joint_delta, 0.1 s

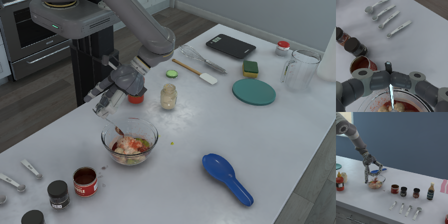R joints -54 55 37 87 -110 103 -136, 375 540 169, 71 -25 -66, -57 -74 -34, 0, tips 0 -13 158, 30 100 174, 0 6 160, -30 105 172. Torso joints 908. Camera 907 1152 831, -64 -44 -63, -60 79 7

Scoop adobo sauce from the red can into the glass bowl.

R471503472490494513488501t500503498i500499501m500496498r500506496
